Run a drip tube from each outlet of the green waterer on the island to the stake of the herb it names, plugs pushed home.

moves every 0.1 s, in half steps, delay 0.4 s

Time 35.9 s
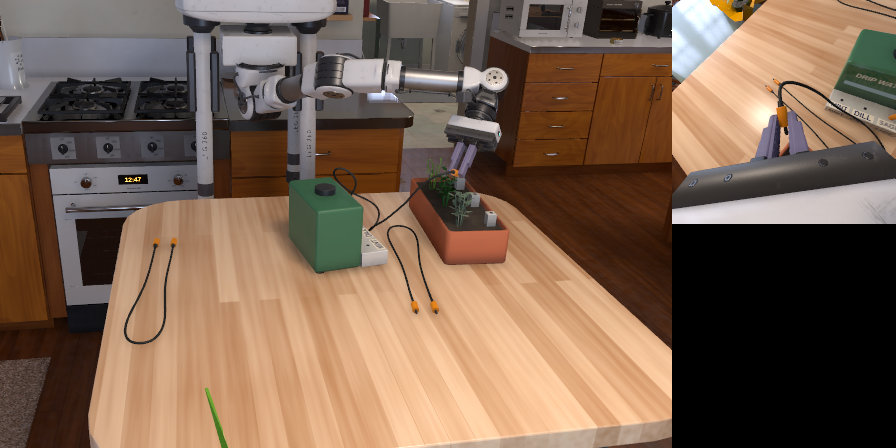C523 R569624614462572442416500554012e503586670

R423560447509530486500
R429570452509530486500
R435578454509530486500
R441588459507530486500
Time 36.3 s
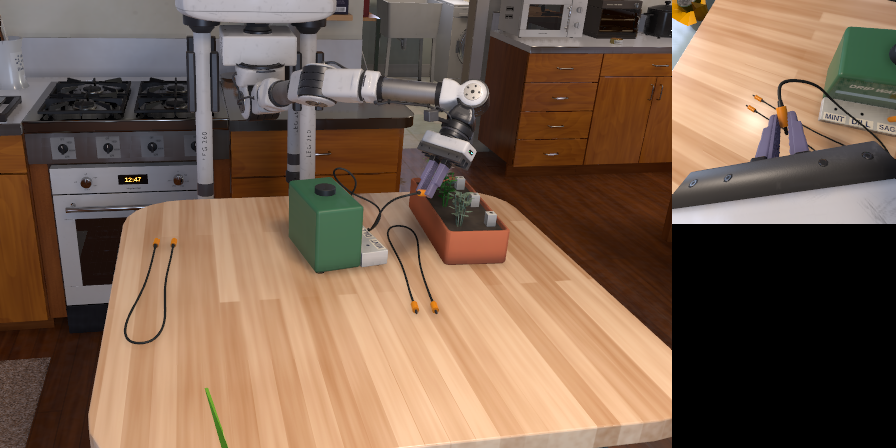C523 R551632600457581460431499572012e494591662

R448598465507528486500
R461608475505524486500
R473610482503520489500
R485590489502514493500
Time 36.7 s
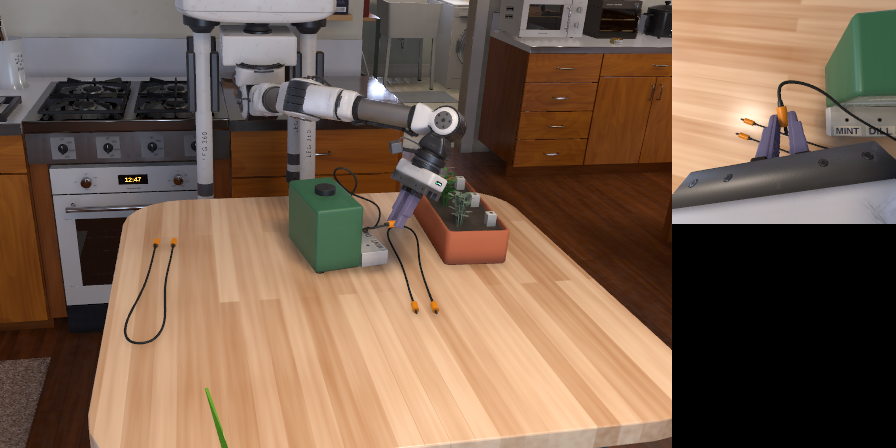C523 R536646589459588475448500586012e487598656

R495562495
R500538500
R500524500
R500516500
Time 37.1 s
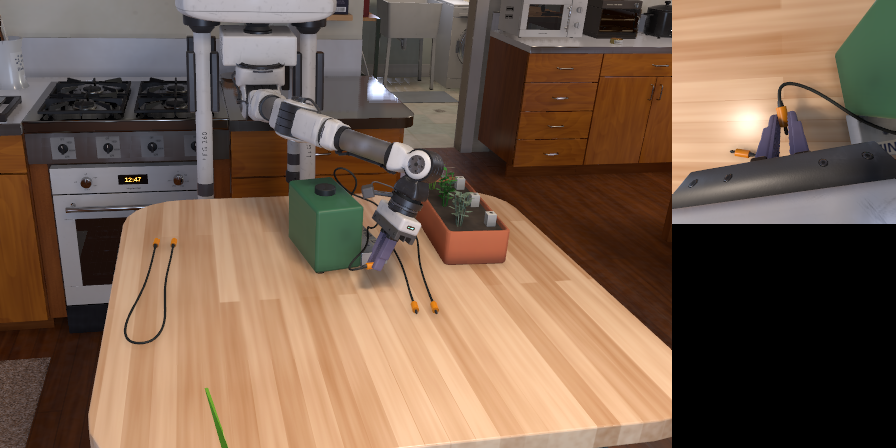C523 R528668583463592486465500594012e483610653

R500512500
hold
hold
R500500500
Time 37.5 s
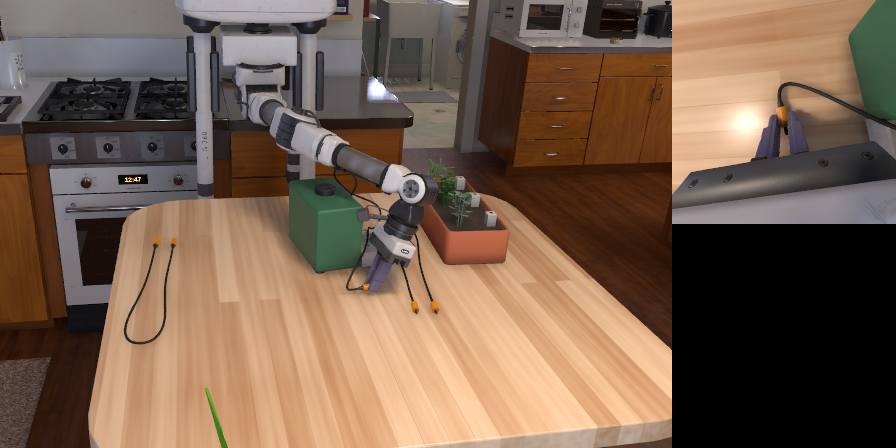C523 R527677582464593488468500595012e483616652

hold
hold
hold
R500500500500500500522
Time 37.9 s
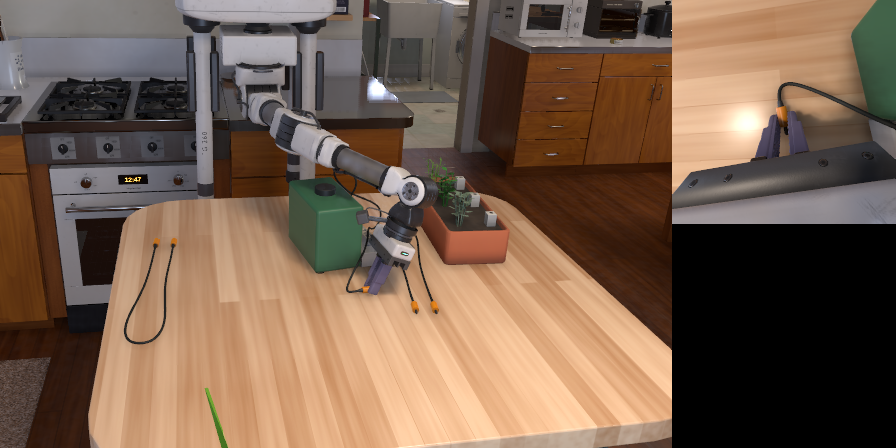C523 R527678582464593488468500595012e483616652

hold
hold
hold
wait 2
R500498500
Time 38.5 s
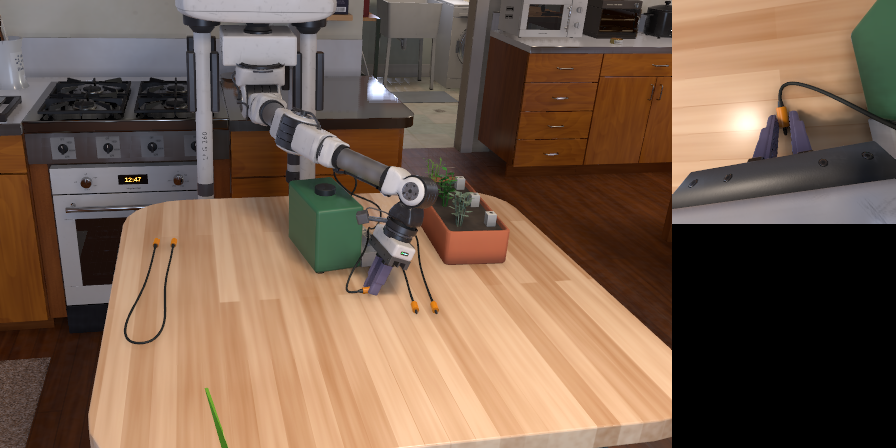C523 R527678582464593488468500595024e483616652

R500488500
R500480500
R500476500
R500480500
R500488500
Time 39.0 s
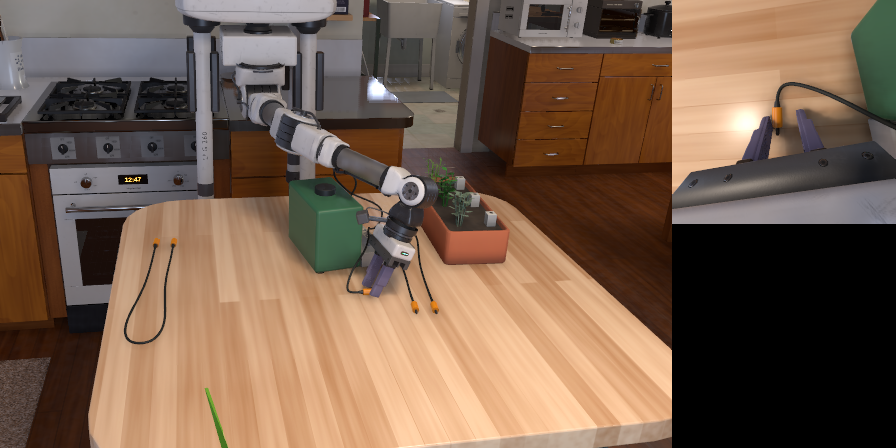C523 R527678582464593488468500595034e483616652

R500496500
hold
hold
hold
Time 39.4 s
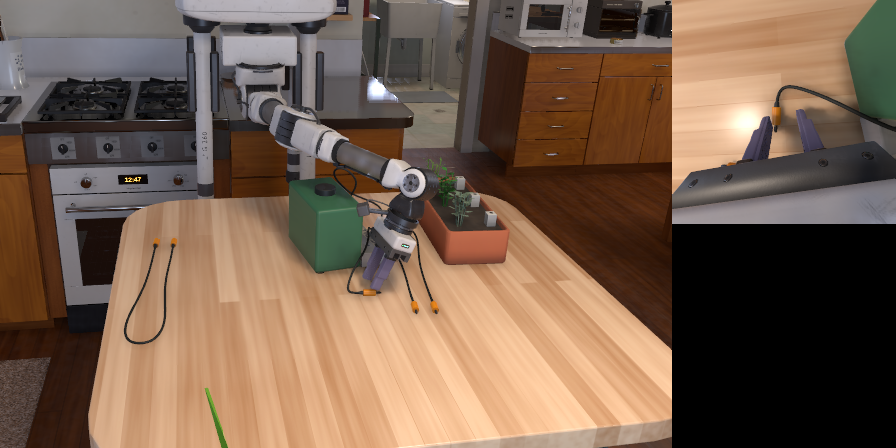C523 R527674582464593488467500595034e483614652

R500498500504502491500
R500496498505504480500
R497494497508506467500
R499496496512508458500
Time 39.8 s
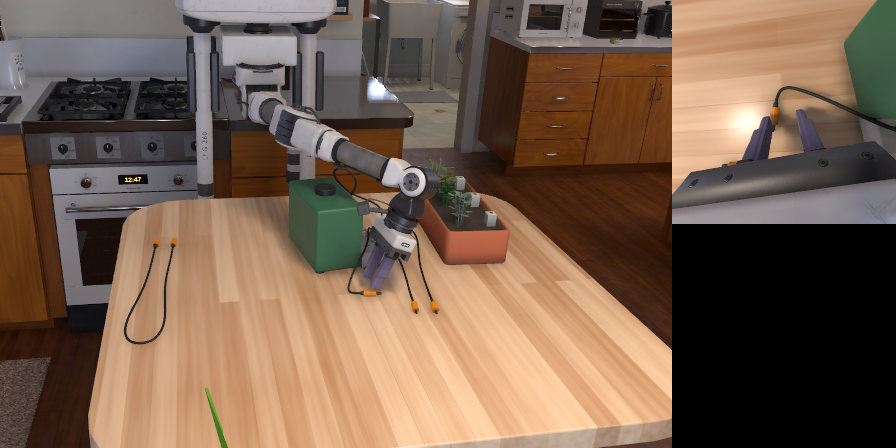C523 R527673582464593488468500595034e483613652

R499496494513508452500
R499496494513508452500
R499496494513508452500
R499498494511508452500
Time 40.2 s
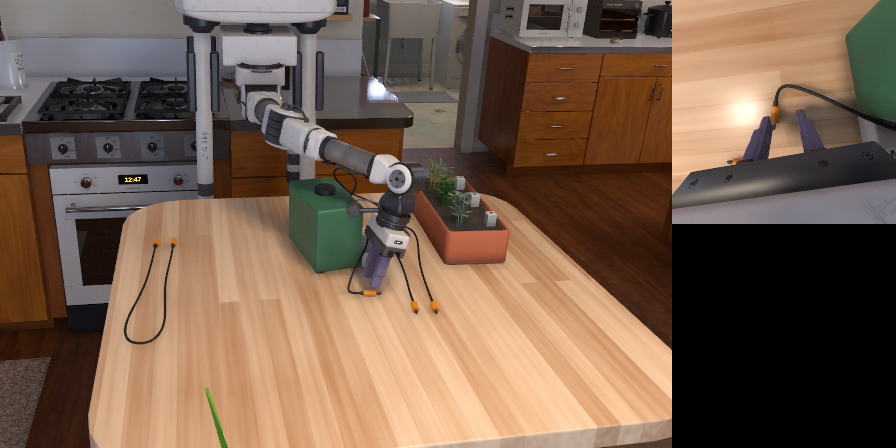C523 R527673582480598494470500596034e477613651

R499500494510510450500
R499498494510510450500
R501500494509508451500
R501500494507508451500
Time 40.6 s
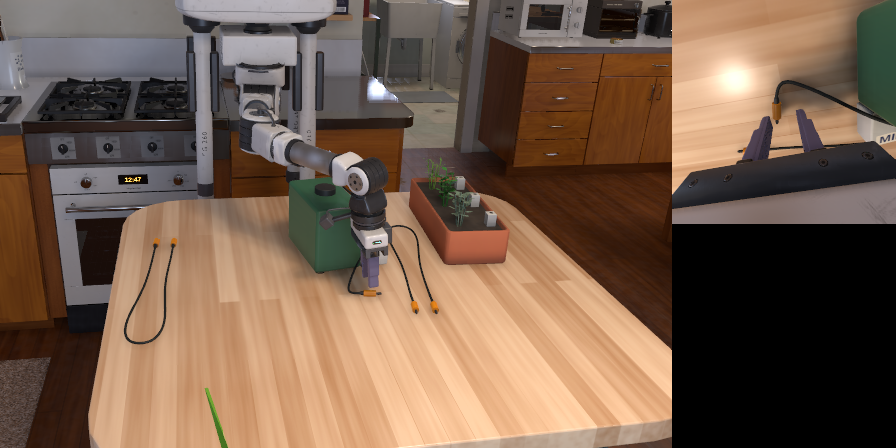C523 R526672581514599504476500597034e462615648

R501502496507508451500
R499502496507508453500
R499504496505506462500
R500504498502504475500
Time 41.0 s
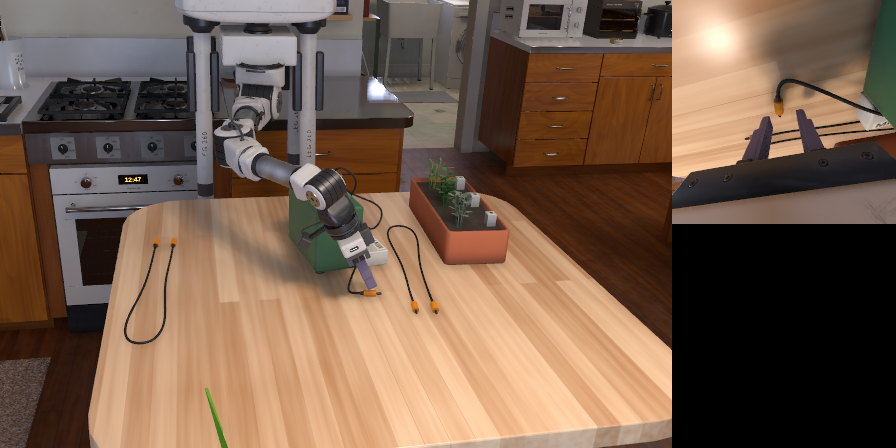C523 R526671579547588509482500598034e447623647

R502502500501502487500
hold
hold
hold
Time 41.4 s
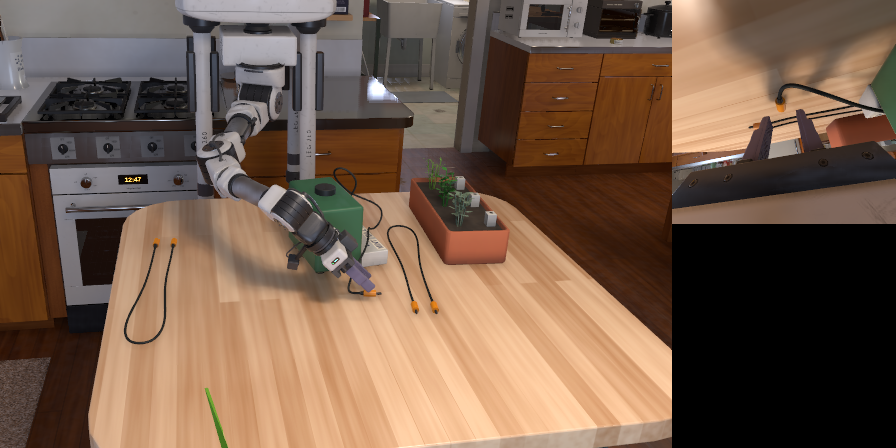C523 R526672578572569509487500599034e438635650

R502512500
R504520499
R504526499
R500522500
R498520500
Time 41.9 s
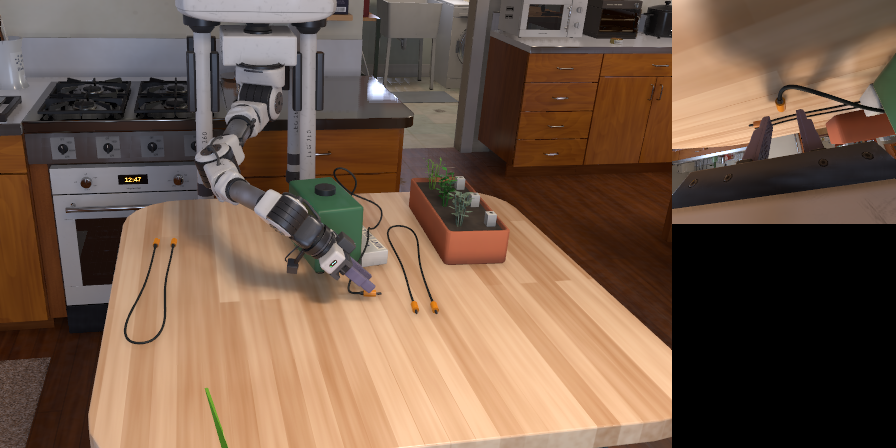C523 R526672578574567509488500599034e437637651

R500516500
R500510500
hold
R500510500500500502466
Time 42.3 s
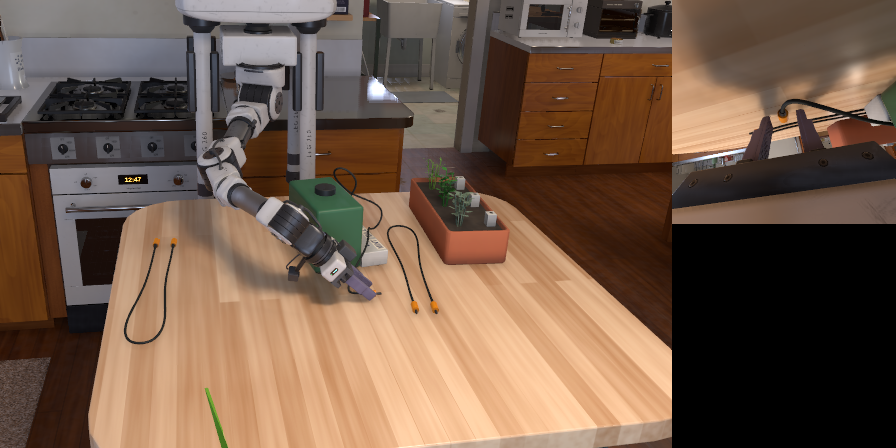C523 R526677578574567509487500599034e438639651

hold
hold
hold
hold
hold
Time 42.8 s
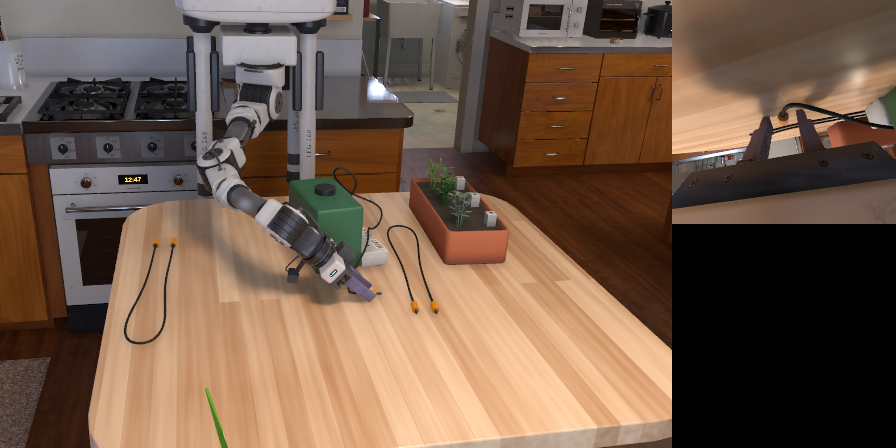C523 R526677578574566509487501599034e438640651

hold
hold
hold
hold
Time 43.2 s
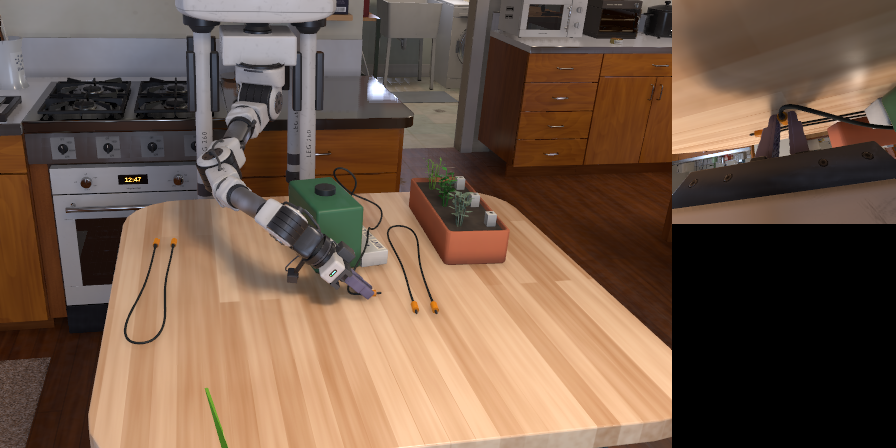C523 R526677578574566509488501599012e437640651

R504486501
R507458502501500504500
R513424509500494510500
R517406519498488517500
R527406526497484523500
R536414530496482526500
R544422537494480526500
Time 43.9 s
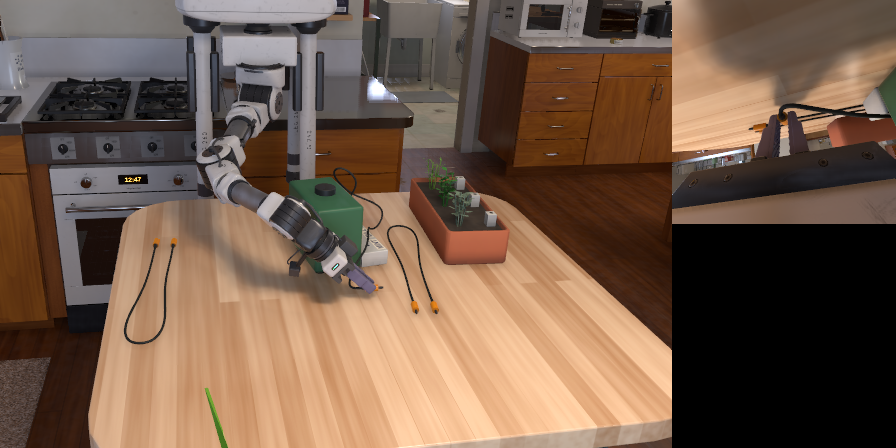C523 R527672578573568509487500599012e437638651

R547426540492480527500
R550434543493480529500
R553442547491480529500
R555448548491480529500
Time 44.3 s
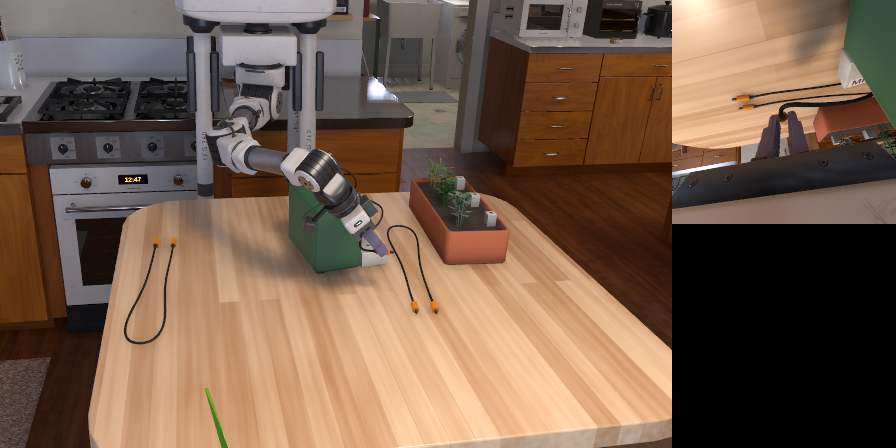C523 R533653584559579515476500597012e444623648

R557452550488480528500
R560454551488480528500
R560460551486480528500
R560462551486478526500
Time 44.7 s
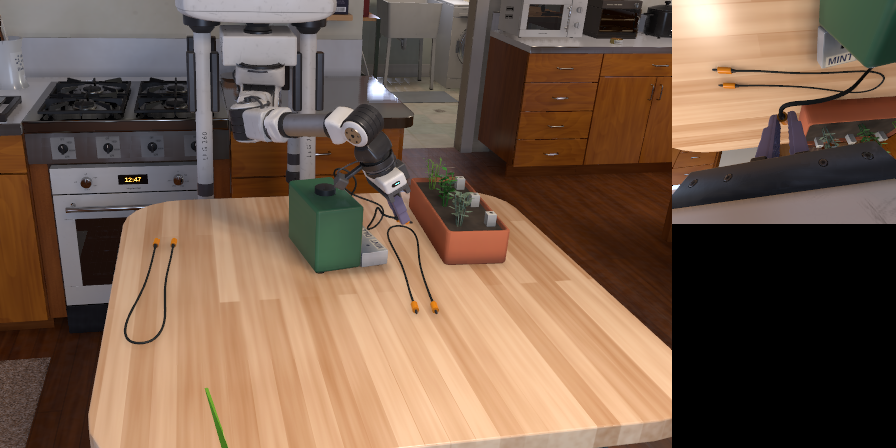C523 R544640594540590516462500592012e457608648

R560466551484478527500
R562470553482480527500
R563472555481478525500
R562476553481478525500
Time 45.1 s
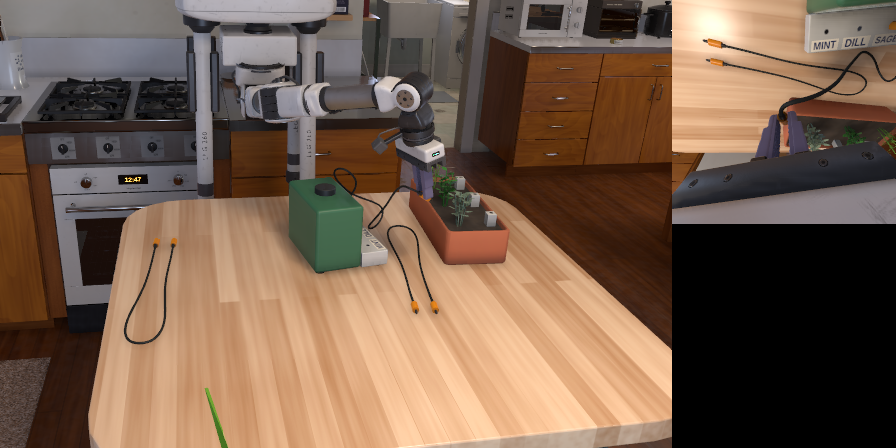C523 R556631605519598511449500586012e474598652

R562480551479478526500
R564484550477478524500
R564488550477478522500
R563494548475478523500
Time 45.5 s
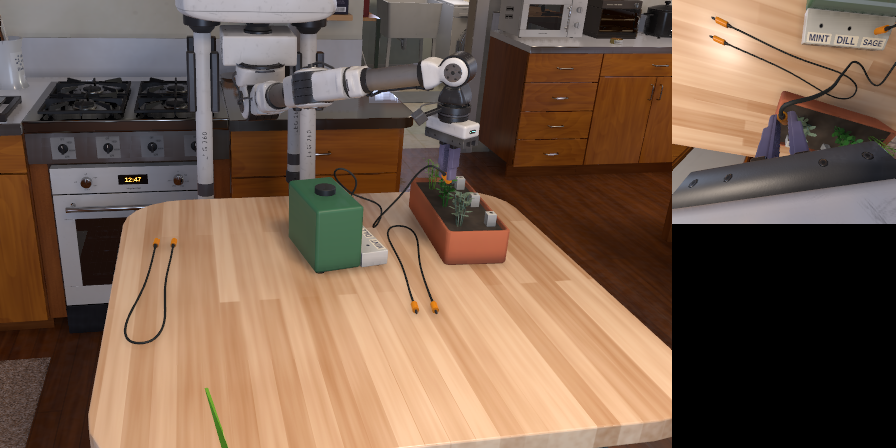C523 R568624617500600500436500577012e491591660

R563498548473476523500
R562508545473476523500
R559518541470476522500
R553534532468474520500
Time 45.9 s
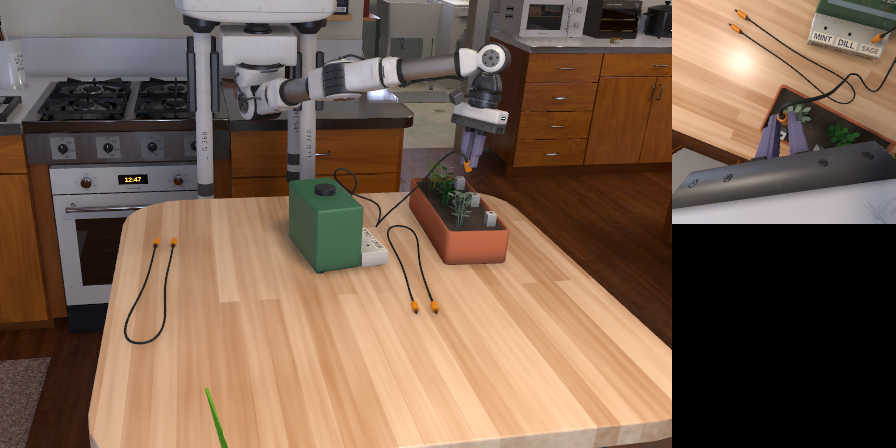C523 R581622628485597482425500566012e509589673

R544550522469474518500
R530570505471476515500
R517582492476480512500
R504576483485488508500
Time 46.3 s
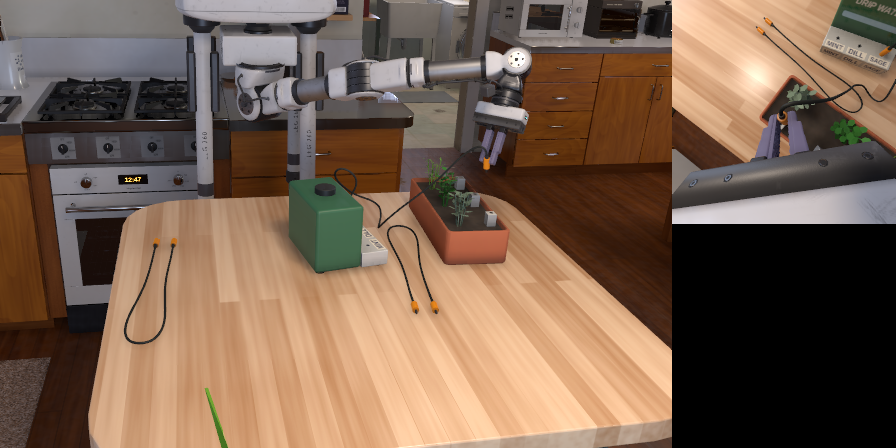C523 R594624638475588459414500552012e523591687

R498554482
R498528490
hold
R498500500
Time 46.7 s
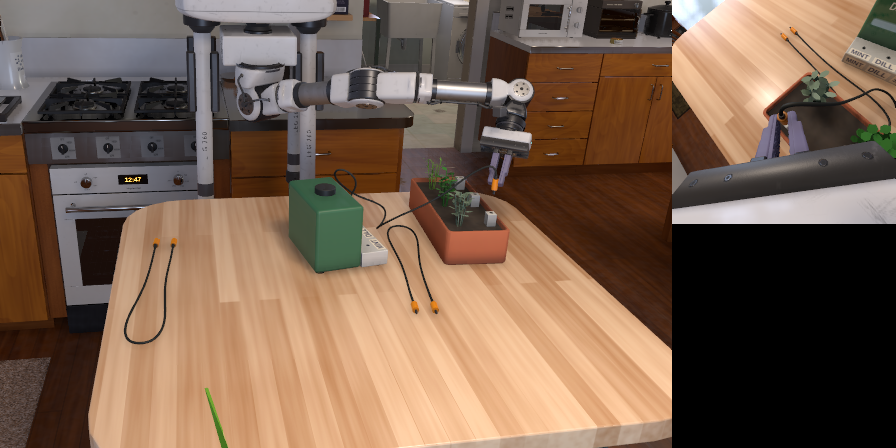C523 R599639638475575439407500537012e524596686

hold
hold
hold
hold
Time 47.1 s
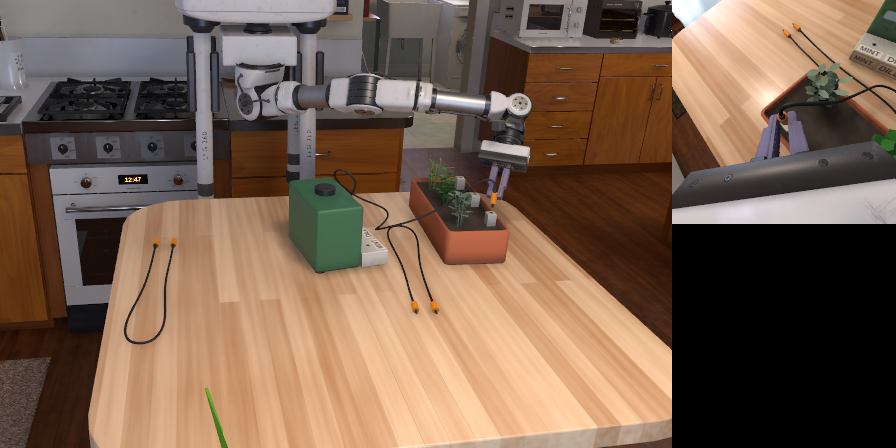C523 R599644636475574438407500537012e524599685

hold
R502510501
R502518501
R500520502
R500514500
R500510500
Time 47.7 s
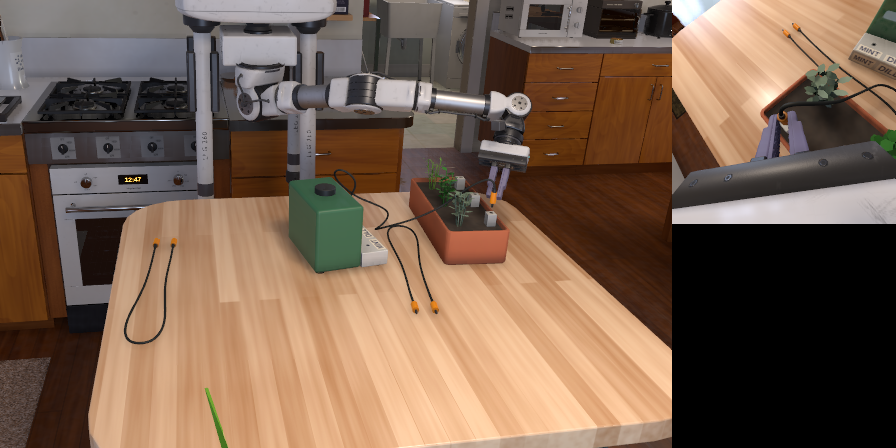C523 R599644636475574438407500537012e524599684

R500508500
hold
hold
hold
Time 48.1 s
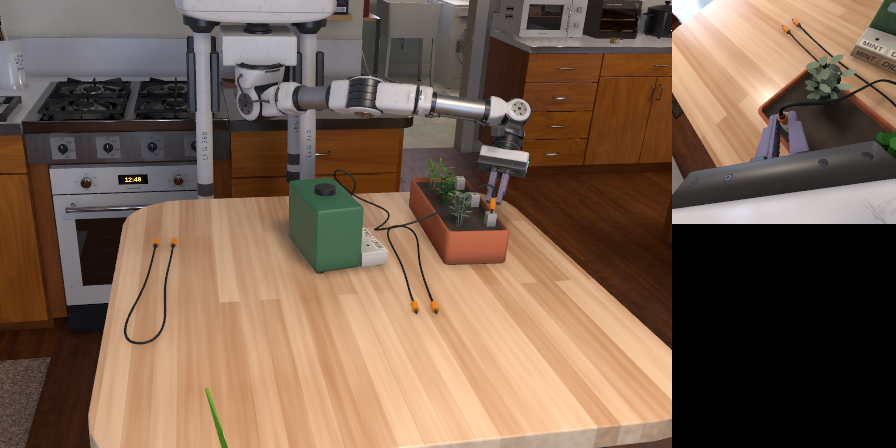C523 R599647637475574438407500537012e524600684

hold
R500508502
R502508501
hold
R502508500
hold
R500510500
hold
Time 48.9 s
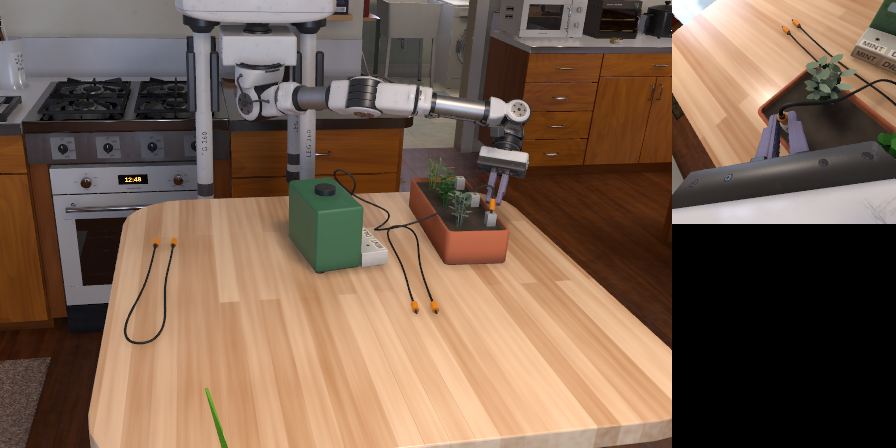C523 R599647637475574437407500537012e524601684

R500508502
hold
hold
R500508502
hold
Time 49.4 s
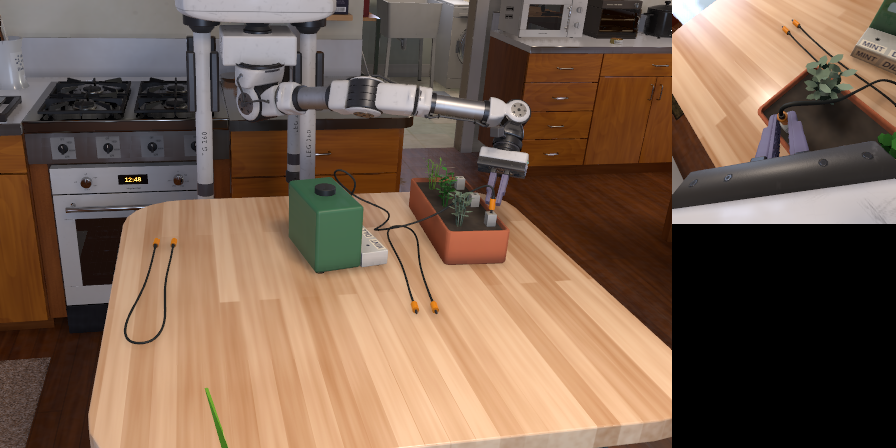C523 R599648636475574437407500537012e524601684

R502510500
hold
R502512501502498500500
R500512502
hold
R500512500
hold
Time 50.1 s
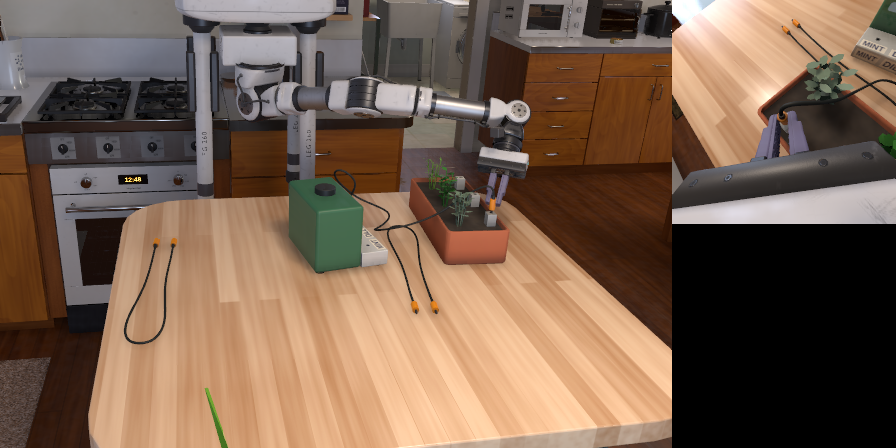C523 R599648636475574437407500537012e524601684

hold
hold
hold
hold
R500510502
hold
R500508500
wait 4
R500510500
R498510500
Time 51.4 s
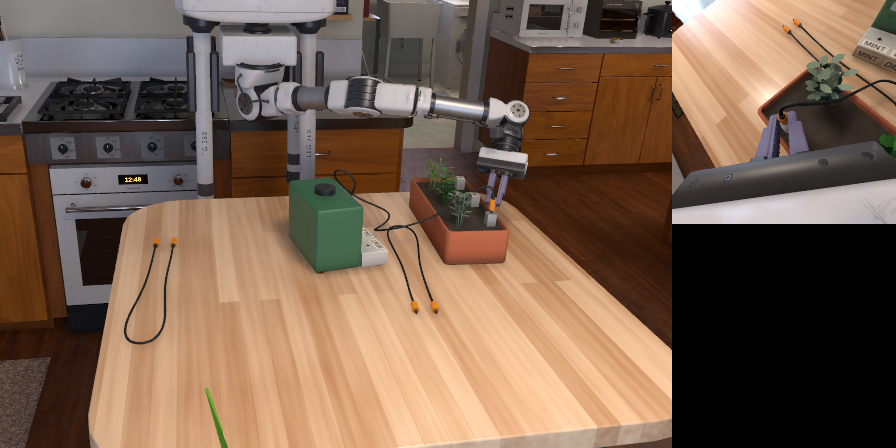C523 R599648636476574437407500536012e523601683

R499510502
R501508504
hold
R502510501
hold
R504508501
hold
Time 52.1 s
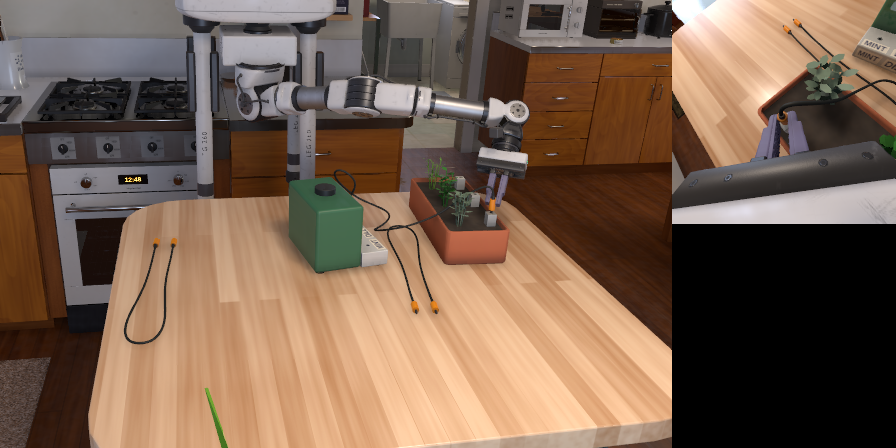C523 R599648636476574437407501536012e523600683

R502510500
R501510498
R501508498
hold
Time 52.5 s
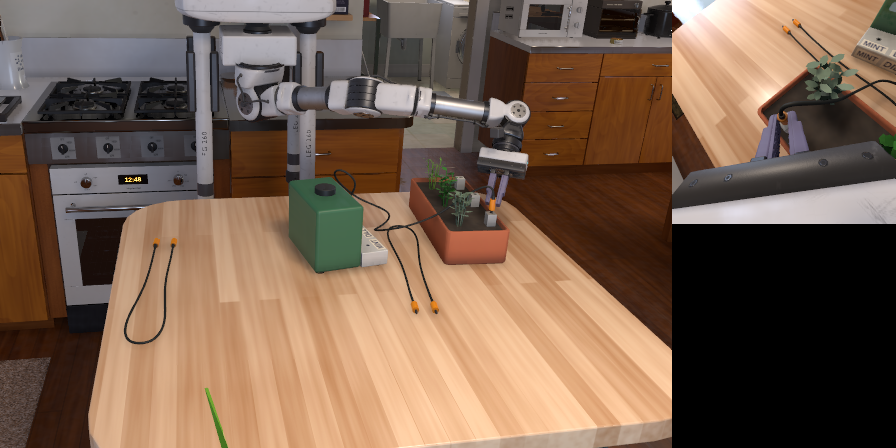C523 R599648636475574437407500537012e524601684

R498510499
hold
R498508499
R496508501
R497508503
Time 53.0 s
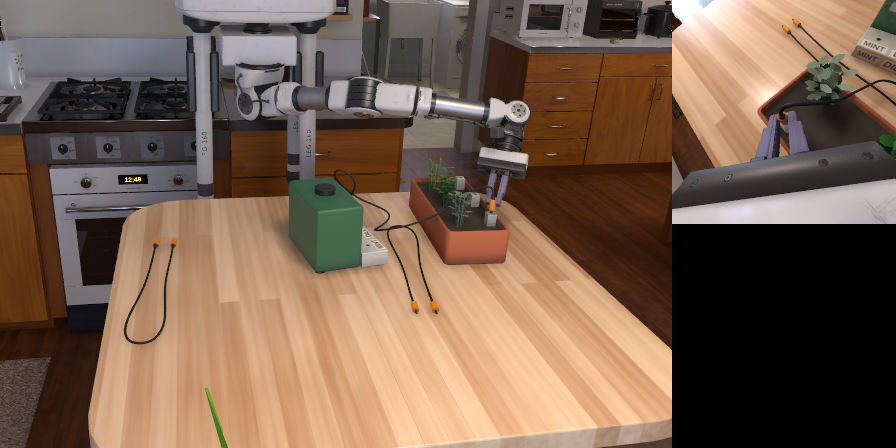C523 R599648636475574437407500537012e524601684

hold
R497508503
R497510505
R499510506
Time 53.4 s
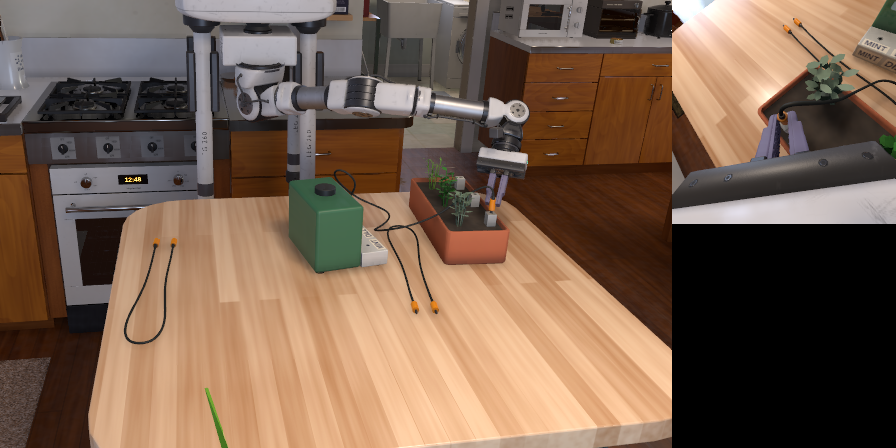C523 R599648636476574437407501536012e523600683

R500508508
R501508506
R502510508
R504510507
R506510507
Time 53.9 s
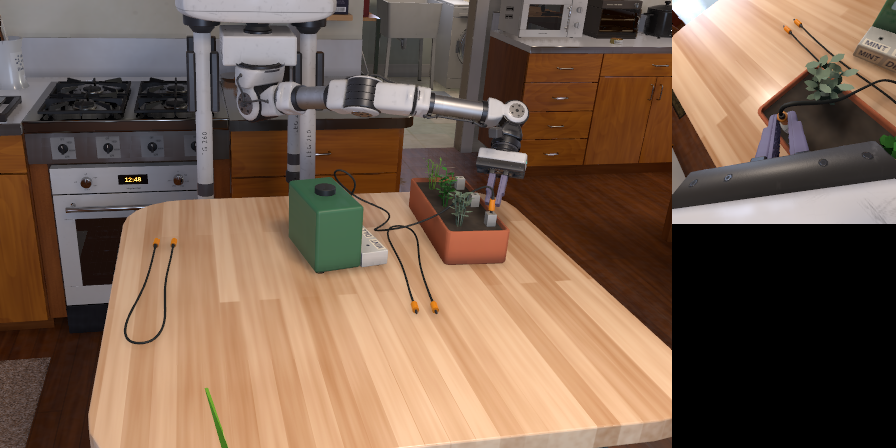C523 R599648636476573436407501536012e523600682

R508508506
R508510506
R509510504
R509510502
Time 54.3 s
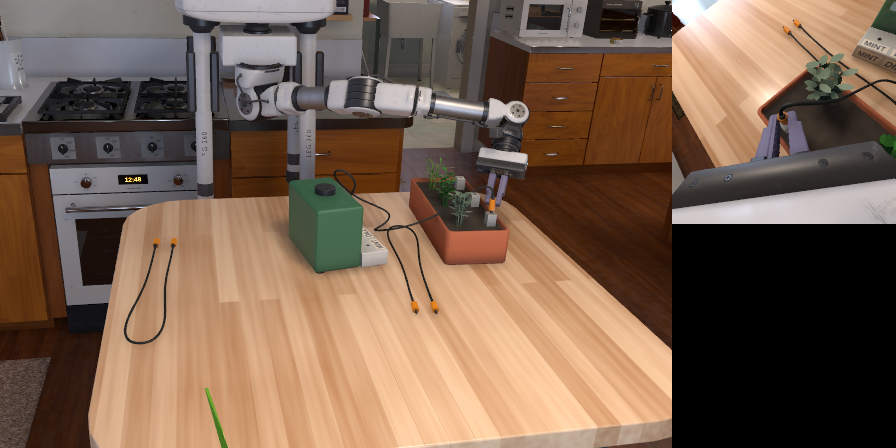C523 R599648636476573436407501537012e523601683

R511508502
R508508500
R508510498
hold
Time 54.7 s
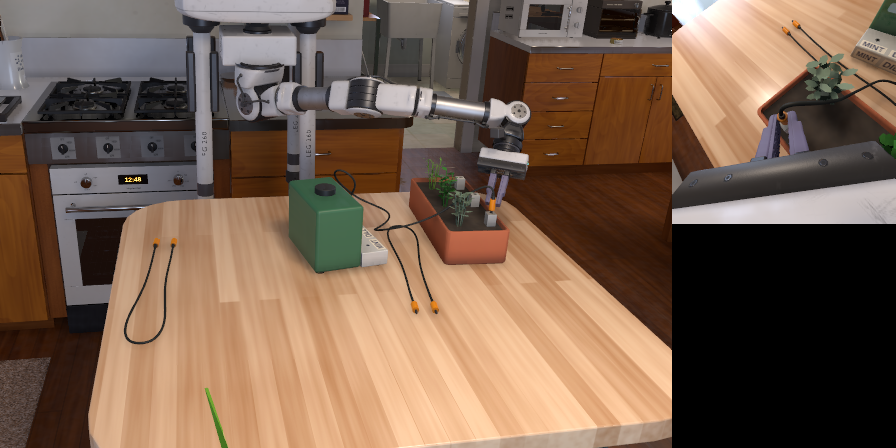C523 R599648636474573437407500537012e524601684

R506508499501500496500
R502508500501502496500
R500510500501504498500
R499510502501504498500
R497508503502504500500
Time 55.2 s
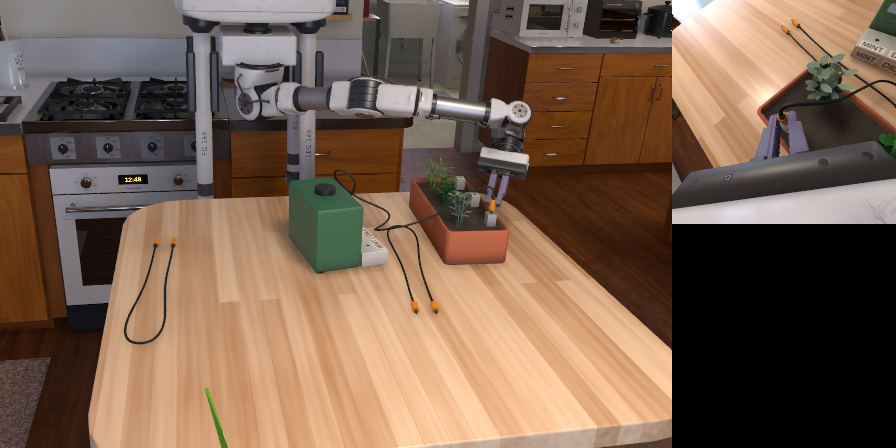C523 R599648636474574438407499537012e525602685

R498508500
hold
R496508501
R492508502
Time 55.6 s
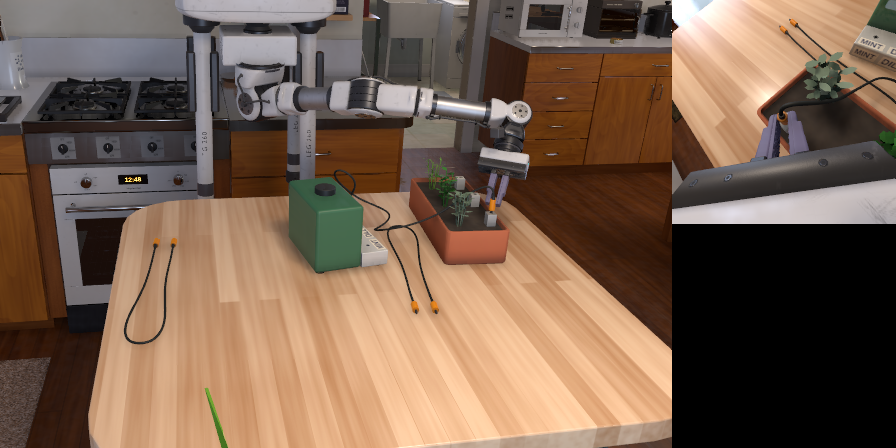C523 R599648636474574438408501540012e525602685

hold
hold
R491508504
R489508505
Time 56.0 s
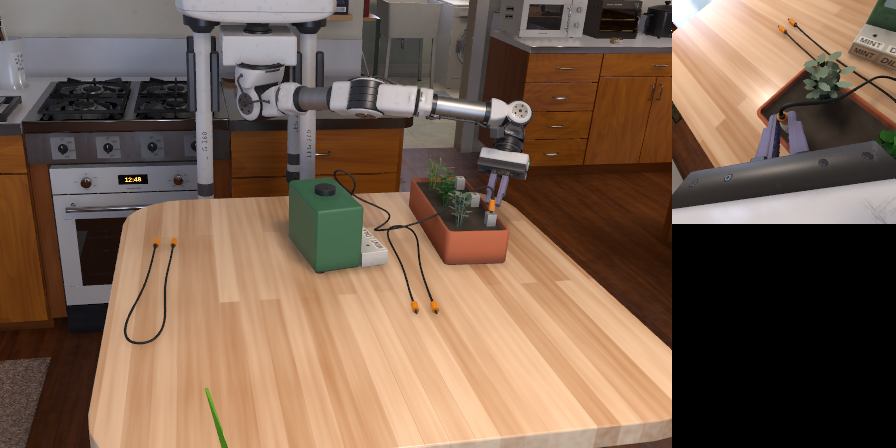C523 R599648636474574438409501540012e525602685

hold
R494510501502500501500
R500500500500500500500
hold
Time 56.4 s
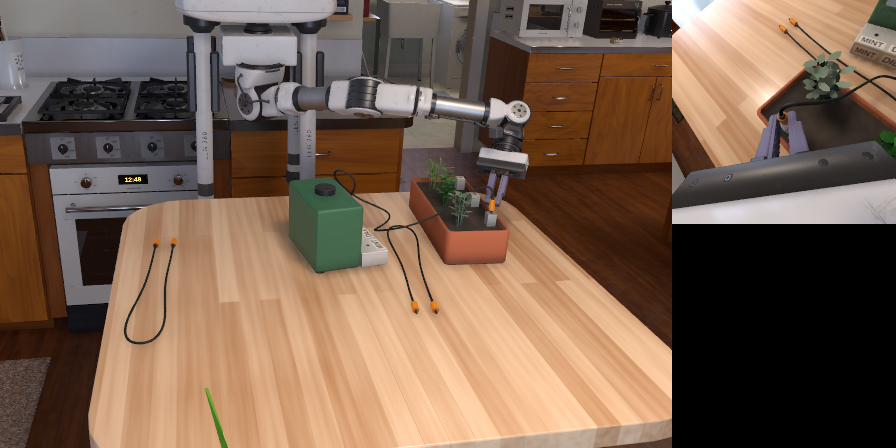C523 R598648636475574438408502540012e523601683

hold
R498500500
hold
hold
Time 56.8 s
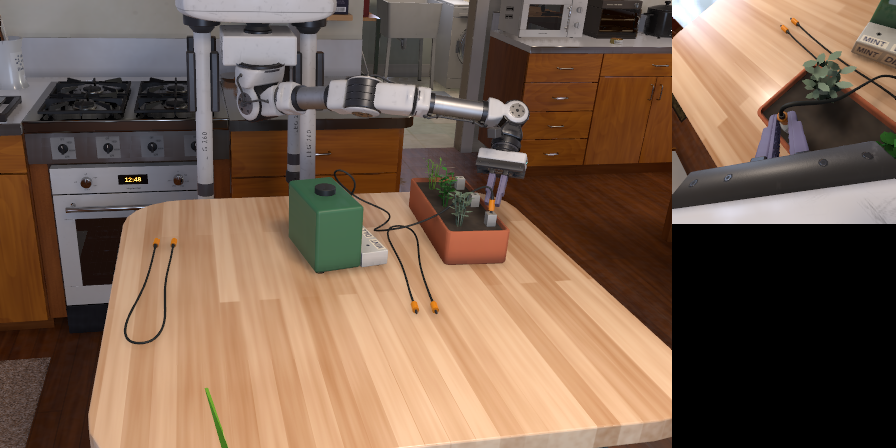C523 R598648636476574437408503539012e523600683

R498504500
R498510500
R498522500502500500500
R498536500506500499500
R498546499508500500500
R498552499510500500500
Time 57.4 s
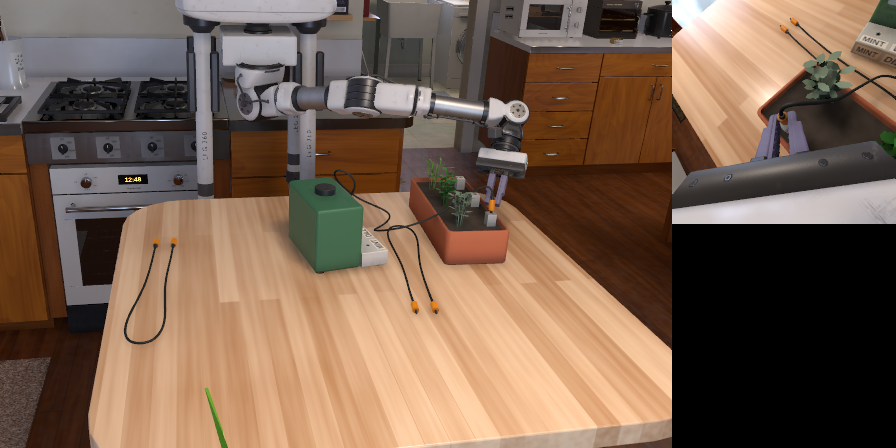C523 R598648636476574437408503539012e523600683

R498552499
hold
R498530500509500502500
R498512500505500503500
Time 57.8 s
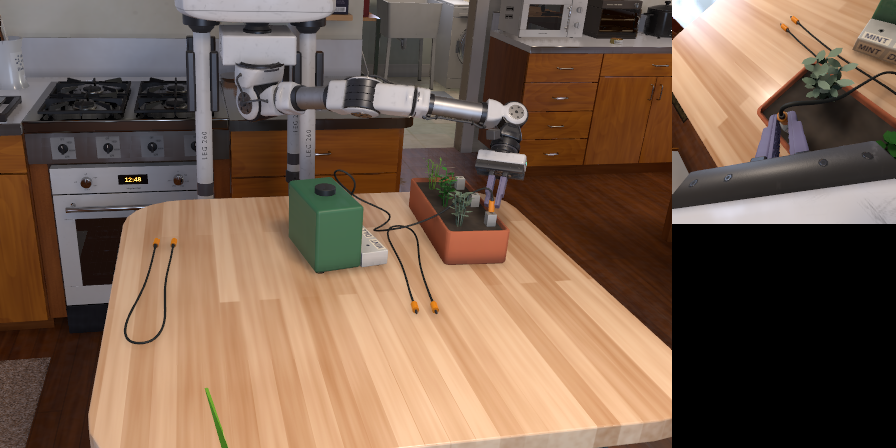C523 R598649636477574437408505539012e523601682

R498502500503502503500
R498494500501502504500
R498492500
hold
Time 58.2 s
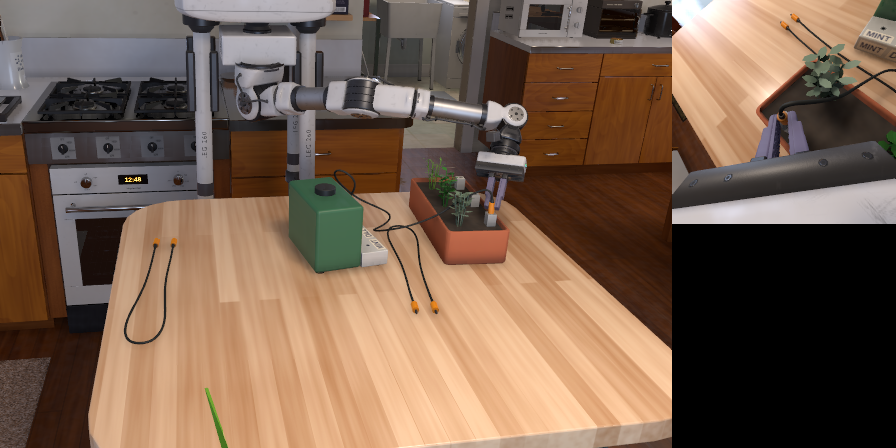C523 R598650636477574437408504539012e523601682

hold
R498498500500500500500
hold
hold
hold
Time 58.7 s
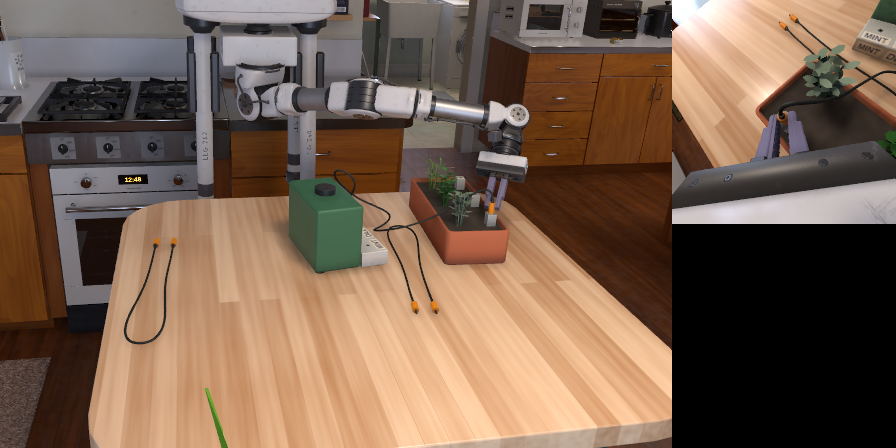C523 R599650636475574438408503540012e523601683

R500500500500500500500
hold
hold
hold
R500500500500500500519
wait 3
R500496502
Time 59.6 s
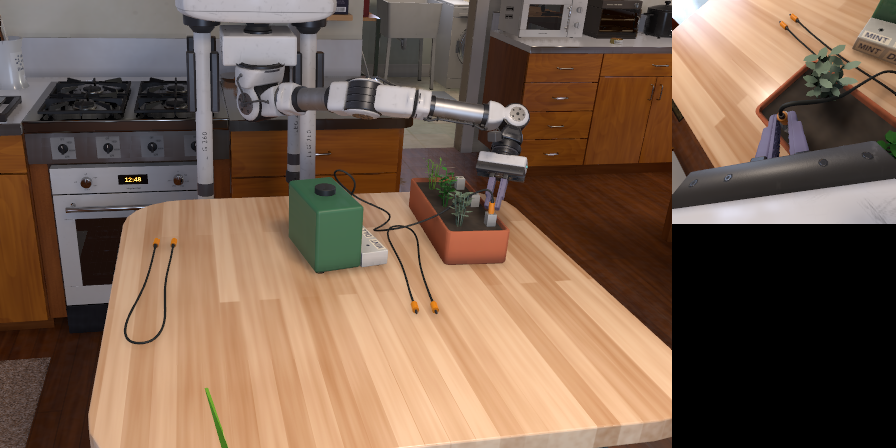C523 R598650636476574438408503539012e523601683

R506478515498500500500
R512454532
R512436549501500504500
R503430553503500505500
